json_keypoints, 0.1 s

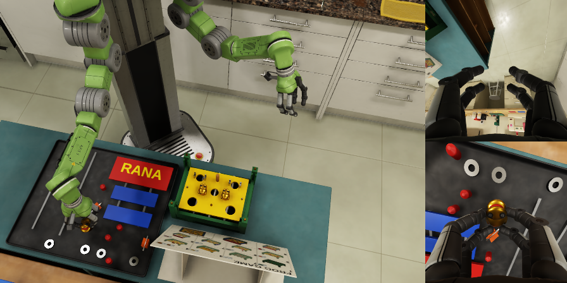R 438 -490 71, 8 -5 -100, -51 -86 0, 25, tips 18 -20 146, 18 21 146, -18 13 144, -18 -12 144. L 528 320 250, 42 11 -90, -37 93 -6, 43, tips 18 30 146, 18 -29 146, -18 -30 146, -18 29 146. Base. Camera 1051 -351 1363, -43 27 -86, 53 85 0
{"right": {"points": [428.6, -484.4, 190.0, 450.0, -470.7, 70.6, 426.9, -509.8, 70.6], "thumb": [18.2, -20.2, 146.4], "index": [18.4, 21.2, 145.9], "middle": [-18.4, 12.9, 143.6], "ring": [-18.4, -12.3, 143.9]}, "left": {"points": [478.1, 306.5, 358.7, 516.2, 349.1, 248.6, 539.7, 290.6, 252.2], "thumb": [18.4, 29.8, 146.4], "index": [18.4, -29.4, 146.5], "middle": [-18.4, -29.5, 146.4], "ring": [-18.4, 29.3, 146.1]}, "base": [0.0, 0.0, 0.000]}

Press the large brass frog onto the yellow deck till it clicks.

{"right": {"points": [440.7, -456.9, 237.5, 456.9, -450.2, 117.8, 436.4, -472.0, 117.6], "thumb": [18.2, -11.2, 143.4], "index": [18.4, 9.2, 142.9], "middle": [-18.4, 7.9, 142.6], "ring": [-18.4, -7.3, 142.9]}, "left": {"points": [477.8, 307.4, 358.6, 516.0, 349.6, 248.4, 539.5, 291.3, 252.2], "thumb": [18.4, 29.0, 146.3], "index": [18.4, -29.5, 146.4], "middle": [-18.4, -29.7, 146.4], "ring": [-18.4, 29.4, 146.1]}}
